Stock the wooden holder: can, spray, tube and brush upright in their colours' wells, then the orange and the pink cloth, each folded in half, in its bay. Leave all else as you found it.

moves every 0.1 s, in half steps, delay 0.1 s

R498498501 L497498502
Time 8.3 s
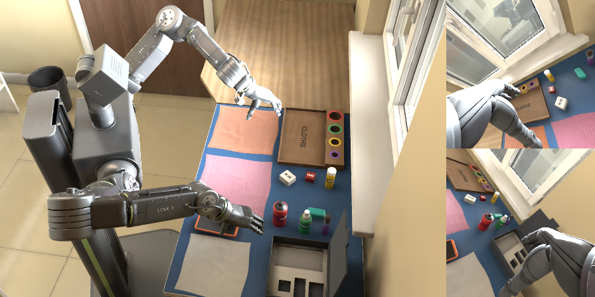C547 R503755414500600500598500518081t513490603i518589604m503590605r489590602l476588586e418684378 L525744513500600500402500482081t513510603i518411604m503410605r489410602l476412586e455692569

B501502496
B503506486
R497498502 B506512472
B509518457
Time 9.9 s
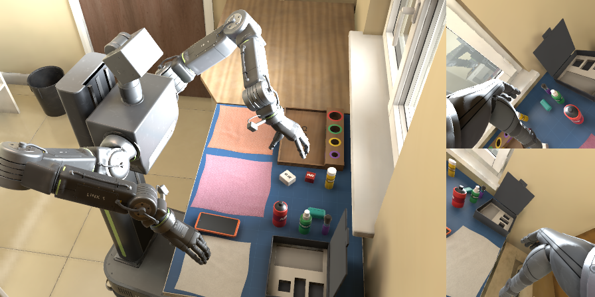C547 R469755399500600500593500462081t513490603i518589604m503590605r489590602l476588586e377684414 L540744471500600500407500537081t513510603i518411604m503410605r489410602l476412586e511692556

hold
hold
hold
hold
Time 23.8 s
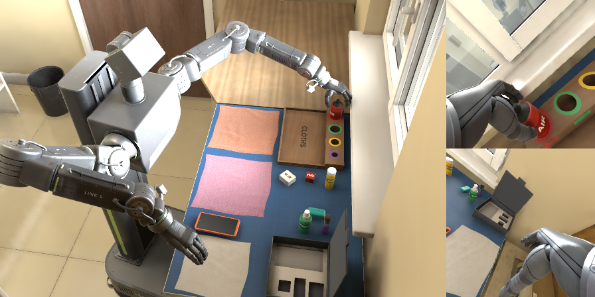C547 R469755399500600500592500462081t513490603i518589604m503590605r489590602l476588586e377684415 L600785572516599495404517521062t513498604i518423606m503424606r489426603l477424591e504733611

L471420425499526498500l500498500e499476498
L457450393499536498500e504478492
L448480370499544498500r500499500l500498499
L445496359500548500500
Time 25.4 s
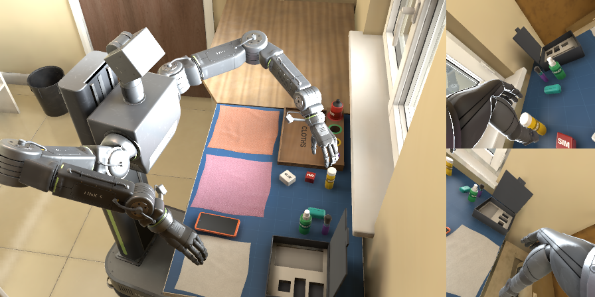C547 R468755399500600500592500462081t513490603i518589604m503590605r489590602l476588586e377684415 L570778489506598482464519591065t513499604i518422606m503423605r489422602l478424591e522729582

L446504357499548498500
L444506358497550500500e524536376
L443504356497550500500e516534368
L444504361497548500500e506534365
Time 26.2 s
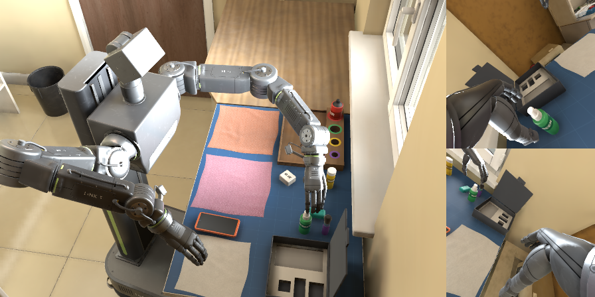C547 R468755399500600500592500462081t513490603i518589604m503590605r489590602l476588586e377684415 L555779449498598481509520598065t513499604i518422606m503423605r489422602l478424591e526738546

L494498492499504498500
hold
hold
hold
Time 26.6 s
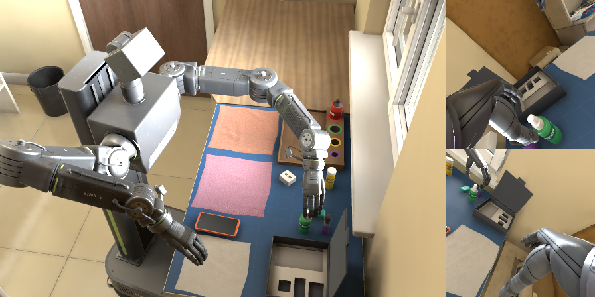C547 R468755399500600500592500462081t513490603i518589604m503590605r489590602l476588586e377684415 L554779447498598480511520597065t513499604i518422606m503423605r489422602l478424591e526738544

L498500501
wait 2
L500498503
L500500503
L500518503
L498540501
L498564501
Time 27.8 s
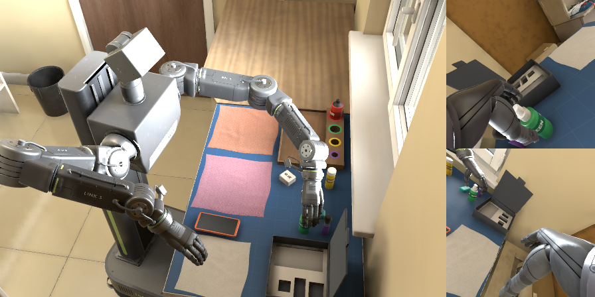C547 R468755399500600500592500462081t513490603i518589604m503590605r489590602l476588586e377684415 L554793447498598480511520597065t513499604i518422606m503423605r489422602l478424591e525747543

L498522504
hold
hold
hold
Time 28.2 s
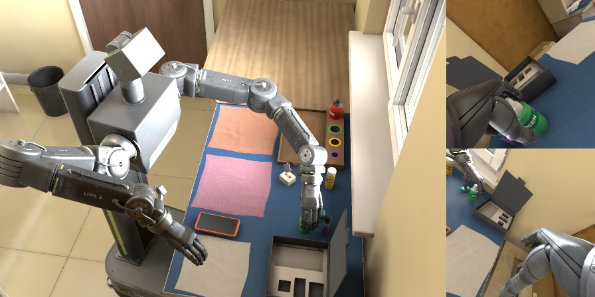C547 R468755399500600500592500462081t513490603i518589604m503590605r489590602l476588586e377684415 L554796447498598480511520597065t513499604i518422606m503423605r489422602l478424591e525748543

hold
hold
L500498503
L501498504
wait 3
Lt500496500i500502500m500503500r500503500l499503500
Lt500491500i500507500m500508500r500508500l499508500
Lt500487500i500511500m500512500r500512500l499511500
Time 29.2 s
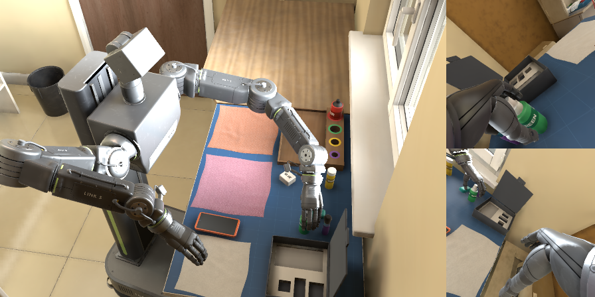C547 R468755399500600500592500462081t513490603i518589604m503590605r489590602l476588586e377684415 L555796448498598480511520597058t513496604i518425606m503426605r489425602l477428593e525749543

Lt500488500i500511500m500512500r500512500l500508499
Lt500489500i500511500m500512500r500512500l500509499
Lt500490500i500512500m500513500r500512500l500510500
Lt500490500i500512500m500508500r500510500l500505500
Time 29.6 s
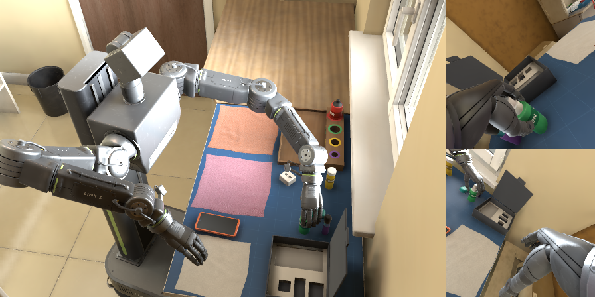C547 R468755399500600500592500462081t513490603i518589604m503590605r489590602l476588586e377684415 L555796448498598480511520597032t513483605i518439606m503439606r489441602l477441592e525749543

Lt500498499i499501499m500501499r500503500
Lt500490497i499502498m500501497
Lt501483495i499505497m500503497
L498494501t500489498i500504499m500503499
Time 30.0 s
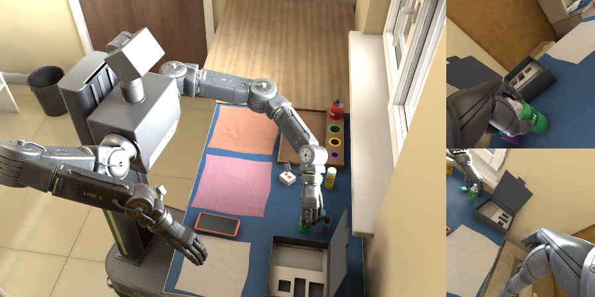C547 R468755399500600500592500462081t513490603i518589604m503590605r489590602l476588586e377684415 L555796448498598480511520597030t513481604i518439605m503439605r489444602l477443592e525749543

L497468502t500489498i500507499m501506499r500502500l500501500e504476499
L497440502t500490498
L498420504t500489498m501507499l500502500
L498420504
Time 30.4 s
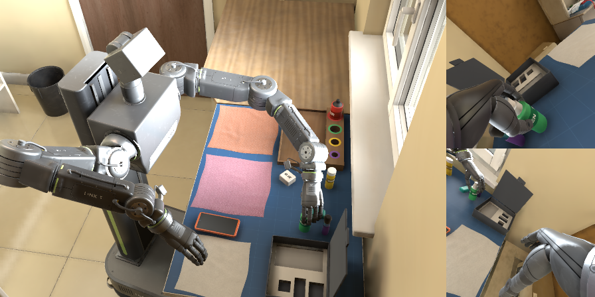C547 R468755399500600501592500462081t513490603i518589604m503590605r489590602l476588586e377684415 L555790448498598480511520597030t513482604i518440605m504439605r489446602l477444592e525744544

L500440503t501486497i499507499
Lt501484496i499508498
Lt501482496m500507498
Li500509498
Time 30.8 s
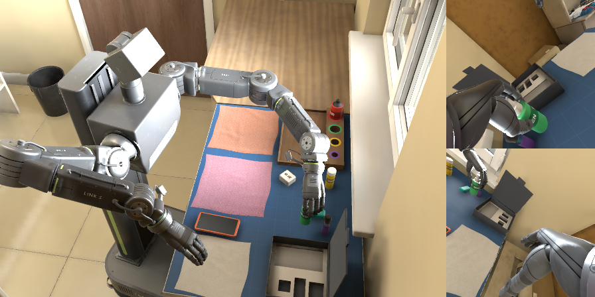C547 R468755399500600500592500462081t513490603i518589604m503590605r489590602l476588586e377684415 L555783448498598480511520597029t513482604i517440605m504440606r489446602l477445592e526740544

hold
L497498502
hold
hold
L500470503
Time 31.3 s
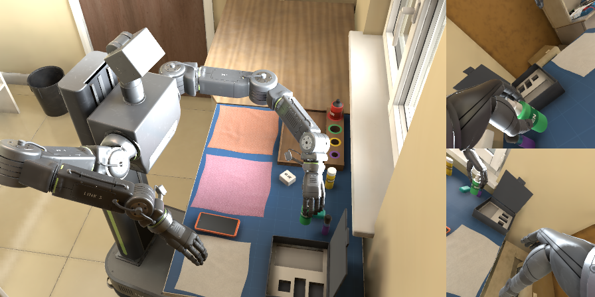C547 R468755399500600500592500462081t513490603i518589604m503590605r489590602l476588586e377684415 L554783448498598480511520597029t513482604i518440605m503440606r489446602l477445592e526740544

L500440507500498500500
L506406523500492500500e502446523
L514394544500482500500e504436544
L527408575501470502500e502434578
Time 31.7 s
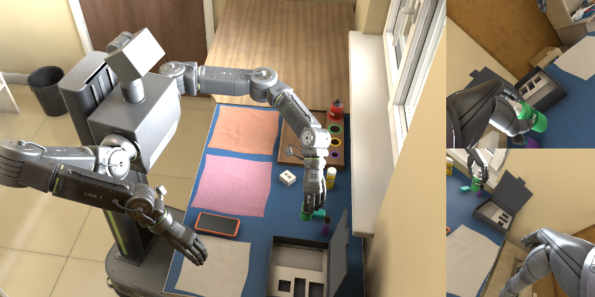C547 R468755399500600501592500462081t513490603i518589604m503590605r489590602l476588586e377684415 L555774449498598480509520598029t513482604i518440605m503440606r489446602l477445592e526734547

L535436600501460502500e500444599
L543466617503454500500e495456610
L546484625503452500500e489464611
L547496626503450500500e484470605
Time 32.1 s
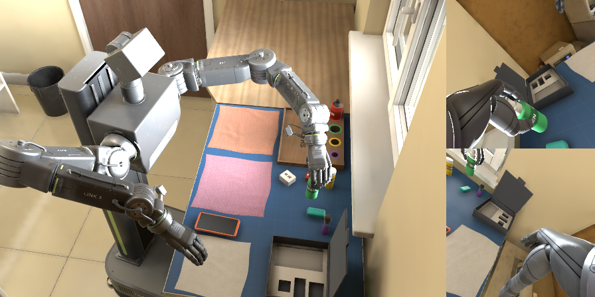C547 R468755399500600501592500462081t513490603i518589604m503590605r489590602l476588586e377684415 L561764464502598481488519597029t513482604i518440605m503440606r489446602l477445592e526726563

L547502626501450502500e479476601
L546508625503450500500e475478595
L546512625503450500500e473484586
L546518622503450500500e471490580
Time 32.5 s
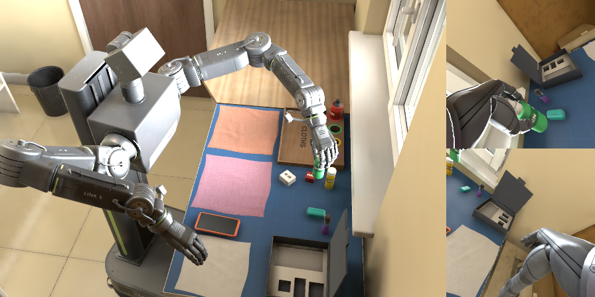C547 R468755399500600501592500462081t513490603i518589604m503590605r489590602l476588586e377684415 L569764483507598483462518591029t513482604i518440605m503440606r489446602l477445592e522722579

L546522622503450500500e471494573
L545526620502450499500e470498568
L546528622502450499500e471502563
L545530620503450500500
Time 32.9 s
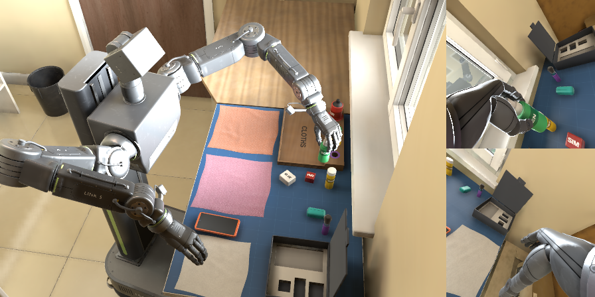C547 R468755399500600500592500462081t513490603i518589604m503590605r489590602l476588586e377684415 L576768502511599487439517577029t513482604i518440605m503440606r489446602l477445592e517722591

L545528620503450500500
L547530619503450500500
L547530619503450500500
L547530619503450500500
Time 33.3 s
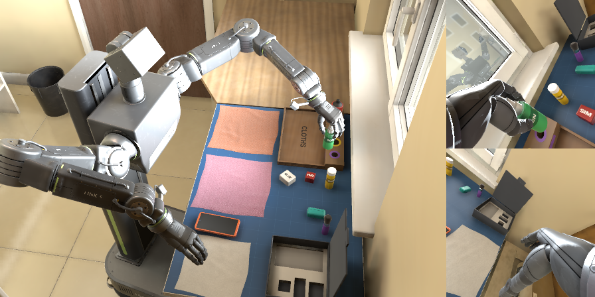C547 R468755399500600500592500462081t513490603i518589604m503590605r489590602l476588586e377684415 L584773521513599491420516558029t513482604i518440605m503440606r489446602l477445592e513724599

L545530620504450499500e481514531
L545530620504450499500e485508523
L543528614504452499500
L537528596502460499500
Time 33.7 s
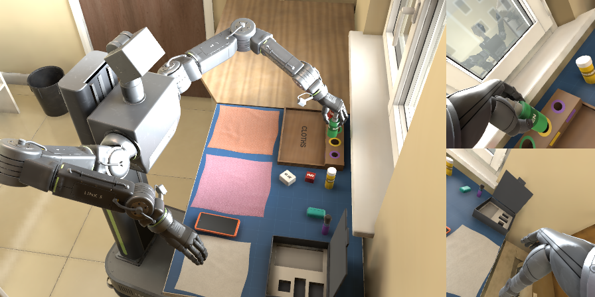C547 R469755399500600500592500462081t513490603i518589604m503590605r489590602l476588586e377684415 L591778540515599496408515535029t513482604i518440605m503440606r489446602l477445592e510726603

L528530576502470499500
L520532555502480499500
L513530535
L507522520
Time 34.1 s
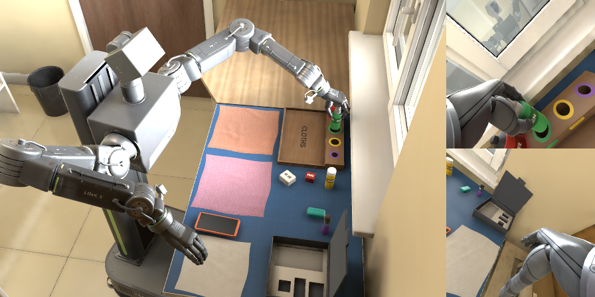C547 R469755399500600500592500462081t513490603i518589604m503590605r489590602l476588586e377684415 L596783553515599499403515520029t513482604i518440605m503440606r489446602l477445592e510728605

L503512510
hold
Li499508498m500508497
hold
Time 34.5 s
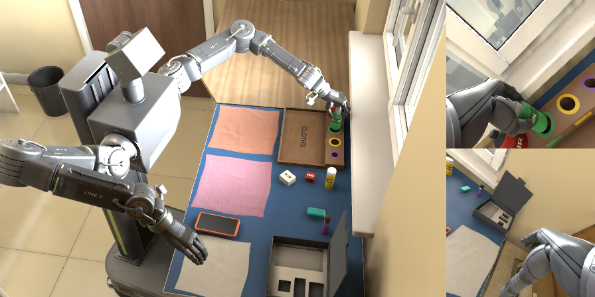C547 R469755399500600500592500462081t513490603i518589604m503590605r489590602l476588586e377684415 L597786554516599500403515518029t513482604i518440605m503440606r489446602l477445592e510729605

hold
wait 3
L498498497
hold
hold
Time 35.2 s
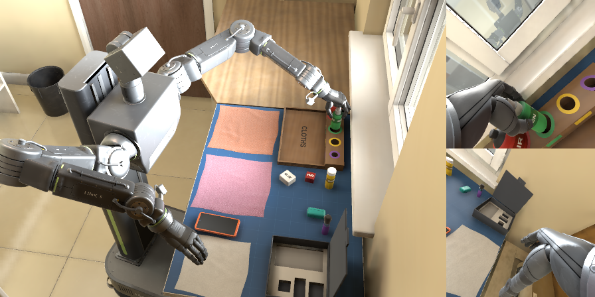C547 R469755399500600500592500462081t513490603i518589604m503590605r489590602l476588586e377684415 L597786554516599500403515518029t513482604i518440605m503440605r489446602l477445592e510729605

hold
hold
L496504498
L498512497498500501500
L498522497
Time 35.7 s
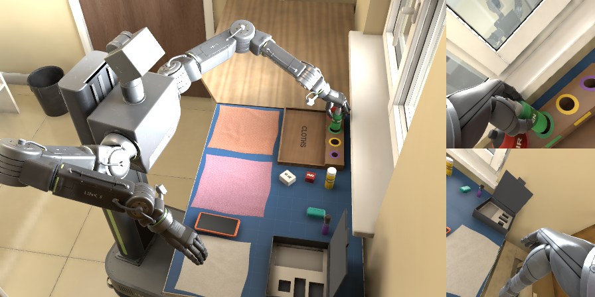C547 R468755399500600500592500462081t513490603i518589604m503590605r489590602l476588586e377684415 L597787554515599500403515518029t513482604i518440605m503440605r489446602l477445592e510729604

L499530498
L499538498499500498500
L497542500
L497532500
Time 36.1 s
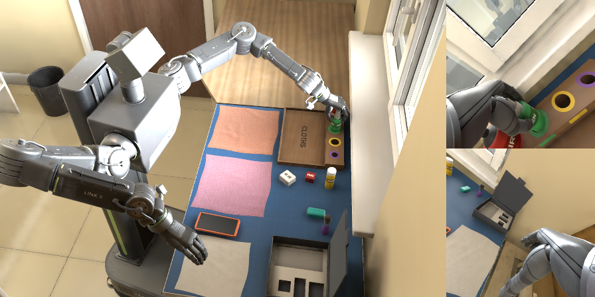C547 R469755399500600500592500462081t513490603i518589604m503590605r489590602l476588586e377684415 L597792553515599499403515518029t513482604i518440605m503440605r489446602l477445592e511731604

hold
L498506501
Lt500486496i500506499m501507498
Lt500488497i500505499m501506498
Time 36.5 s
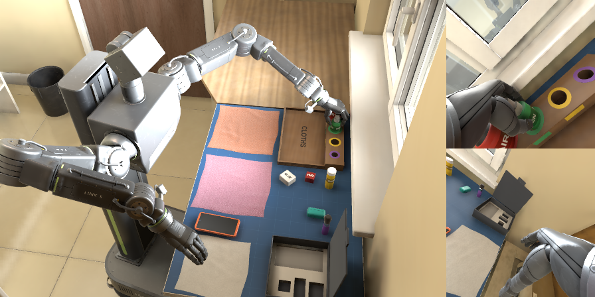C547 R468755399500600500592500462081t513490603i518589604m503590605r489590602l476588586e377684415 L597794553516599499403516518029t513482604i518440605m503440605r489446602l477445592e511732604

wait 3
Lt500494499i500503500m500503499
L497498500500502500500t500501500i500501500m500501500
Li500499500m500499500r500499500l500499500
L498498501500504500500t500501500i500498500m500498500r500498500l500498500
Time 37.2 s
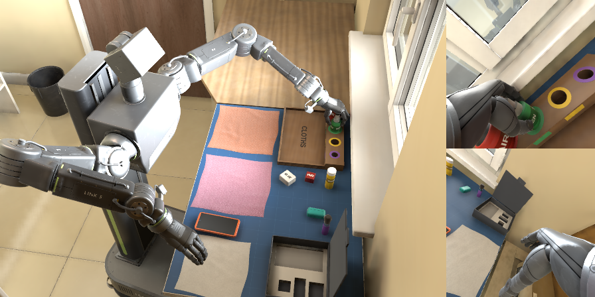C547 R468755399500600500592500462081t513490603i518589604m503590605r489590602l476588586e377684415 L597794553516599499403516519032t513484604i518439605m503439605r489446602l477445592e511732604

Lt500501500i500497500m500498500r500497500l500497500
L498496501500504500500t500503500i500497500m500497500r500496500l500496500
L497482500t500508500i500492500m500492500r500489500l500487500
L499462498t500510500i500490500m500490500r500484500l500485500
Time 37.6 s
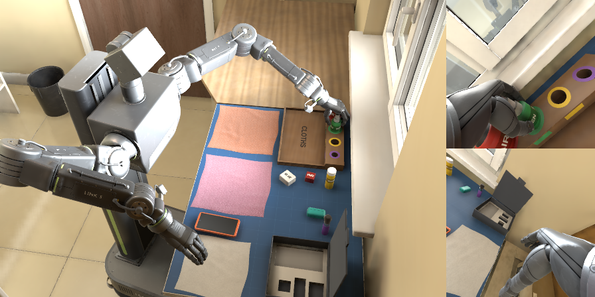C547 R469755399500600500592500462081t513490603i518589604m503590605r489590602l476588586e377684415 L597794554516599499403515521040t513487604i518435605m503434605r489440602l476438592e511732604

L496428495r500486500l501488500e494474505
L494402485e494464502
L485408452500504500500e503460488
L477432413499506498500l500499500
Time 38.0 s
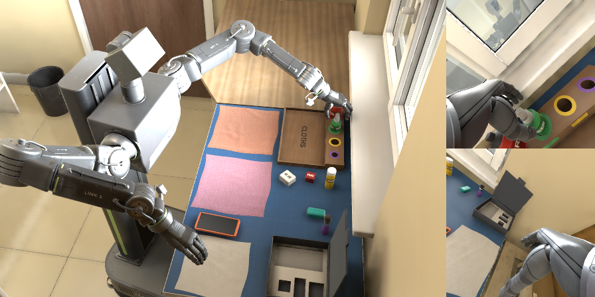C547 R468755399500600500592500462081t513490603i518589604m503590605r489590602l476588586e377684415 L596782551516599498404516521055t513495604i518427605m503427605r489426602l477426592e510728604

L469468382499508498500
L466492367498508497500
L463508359498508497500l500499500
L461514358498508497500e541490424
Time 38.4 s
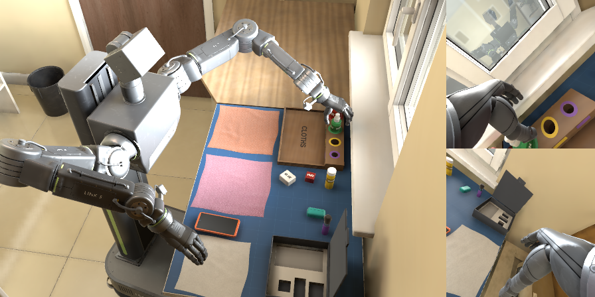C547 R469755399500600500592500462081t513490603i518589604m503590605r489590602l476588586e377684415 L591779529517599497405517525056t513495604i518427605m503427605r489426602l477425592e515725597

L461516358498508497500
L461516358496510498500
L461516358496510498500
L462516362496508498500e531502406
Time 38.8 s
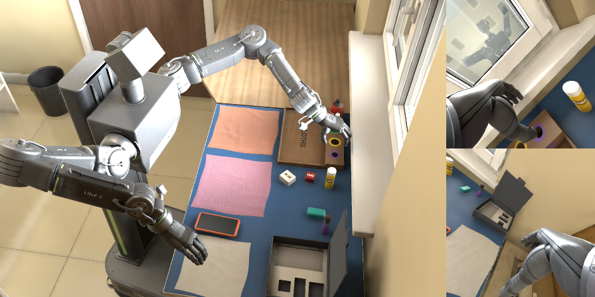C547 R468755399500600500592500462081t513490603i518589604m503590605r489590602l476588586e377684415 L586781509518598495406518529056t513495604i518427605m503427605r489426602l477424592e521724583

L468514380498508497500e526502410
L473510404
L481506440499504498500
hold
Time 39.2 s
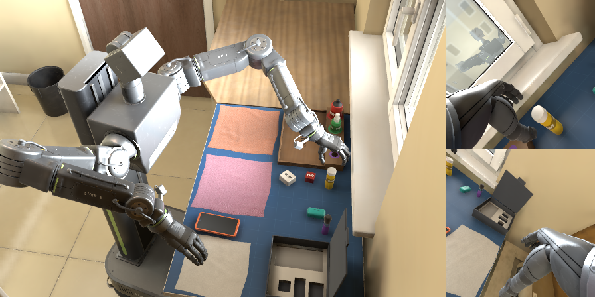C547 R468755399500600500592500462081t513490603i518589604m503590605r489590602l476588586e377684415 L582783492519598494407520532056t513495604i518427605m503427605r489426602l477424592e525725571

hold
hold
hold
hold
hold
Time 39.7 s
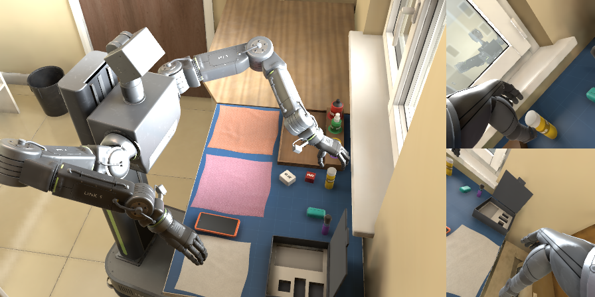C547 R468755399500600500592500462081t513490603i518589604m503590605r489590602l476588586e377684415 L582783491519598494408520532056t513495604i518427605m503427605r489426602l477424592e525725570

hold
L500498503
L501498504
hold
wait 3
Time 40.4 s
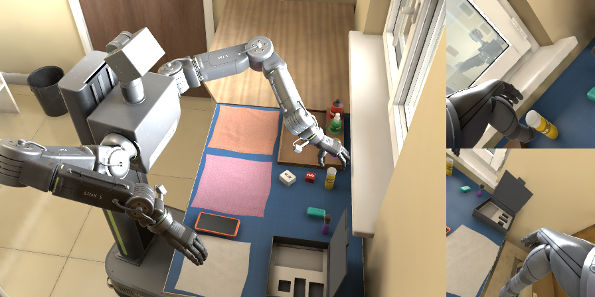C547 R468755399500600500592500462081t513490603i518589604m503590605r489590602l476588586e377684415 L582783491519598494408520532056t513495604i518427605m503427605r489426602l477424592e525725570

L500524503
L500550503
L500568503
L498568501
L498548501
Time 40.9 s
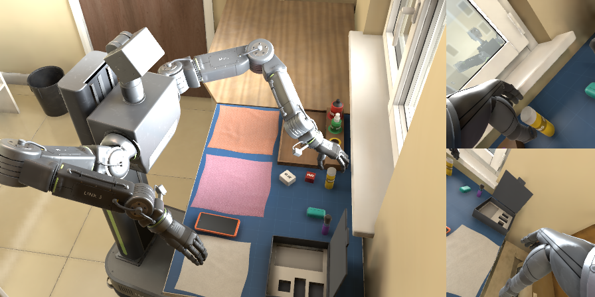C547 R468755399500600500592500462081t513490603i518589604m503590605r489590602l476588586e377684415 L582791491519598494407520532056t513495604i518427605m503427605r489426602l477424592e525730569

hold
hold
L497502502
hold
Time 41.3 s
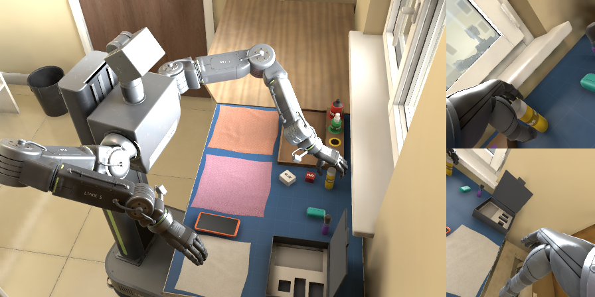C547 R468755399500600500592500462081t513490603i518589604m503590605r489590602l476588586e377684415 L582795491519598494408520532056t513495604i518427605m503427605r489426602l477424592e526732569

hold
Lt500496500i500503500m500503500r500502500l500503500
Lt500491500i500508500m500508500r500508500l500508500
Lt500487500i500512500m500512500r500512500l500512500
Lt500488500i500512500m500512500r500512500l500511500
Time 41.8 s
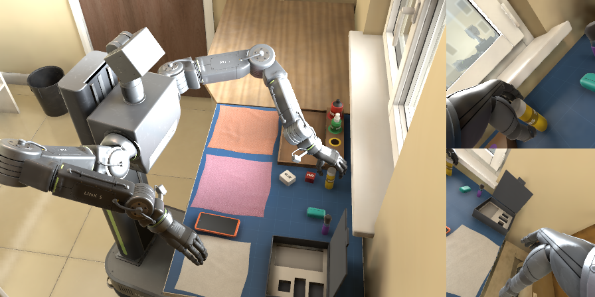C547 R468755399500600500592500462081t513490603i518589604m503590605r489590602l476588586e377684415 L582795492519598494408520532045t513489604i518432605m503432605r489431602l477431592e526732569

Lt500490500i500512500m500512500r500512500l500511500
Lt500491500i500512500m500513500r500513500l500511500
Lt500490500i500507500m500506500r500508500l500510500
Lt500498499i499503499m500500499r501505499l500505500
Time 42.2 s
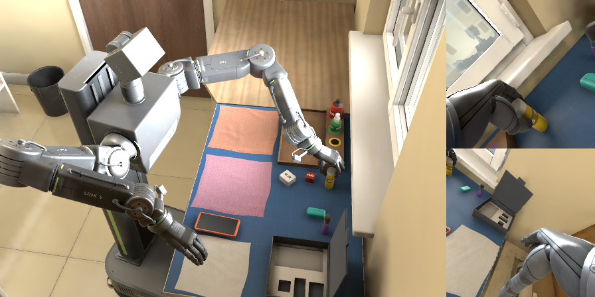C547 R468755399500600500592500462081t513490603i518589604m503590605r489590602l476588586e377684415 L582795491519598494408520532023t513480605i518445606m503446606r489447603l477445592e526732569

Lt501490497i499505498m500501498
Lt502484495i499509497m500504498
L500494500t502482494i500510496r500501500e499492498
L498470501t502481494i499513496m501507498r500502500l500501500e497478502
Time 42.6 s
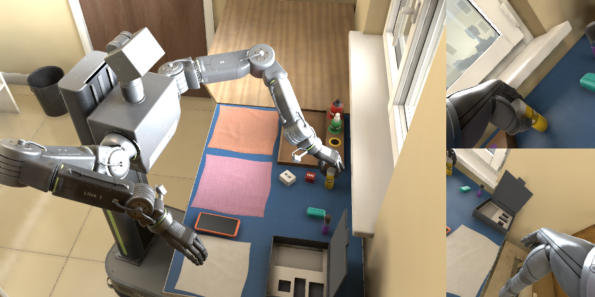C547 R468755399500600500592500462081t513490603i518589604m503590605r489590602l476588586e377684415 L582795492519598494407520532021t513478604i518444606m503445605r490450602l477449592e526732569

L498440501t501482495r500503500l500502500e495462504
L498420501t501483495
L498420501
L498442501
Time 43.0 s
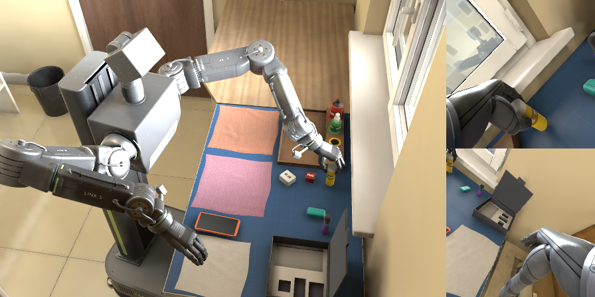C547 R468755399500600500592500462081t513490603i518589604m503590605r489590602l476588586e377684415 L582786491519598493408520532021t513479604i517444606m503445606r490453602l477450592e525726570

hold
hold
hold
hold
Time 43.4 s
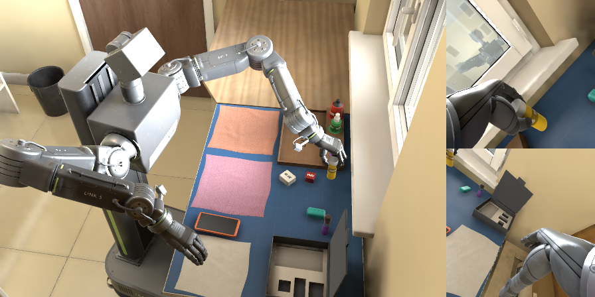C547 R468755399500600500592500462081t513490603i518589604m503590605r489590602l476588586e377684415 L582782491519598494408520532021t513479604i517444606m503445606r490453602l477450592e524724570

L507496530500498500500
L515496558500494503500
L523496594500490503500
L531496618501488504500e479500574
